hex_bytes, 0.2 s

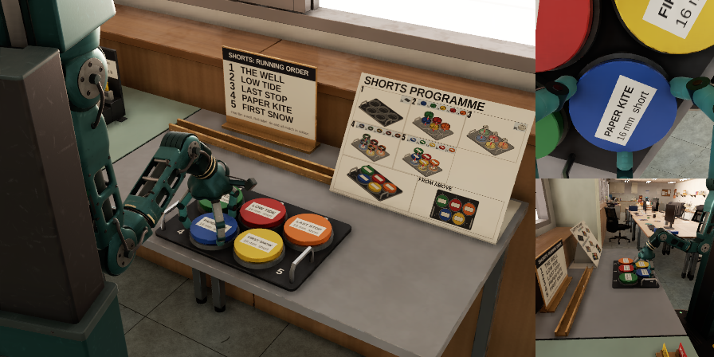R -144 916 1271, 0 100 1, -66 1 -75, 99, tips 0 -59 152, 49 28 152, -51 29 152. Base. Camera 954, -1 53 85, 100 2 0

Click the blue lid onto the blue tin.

8007F67B680080080052E8007728008C1874801732874802800800800
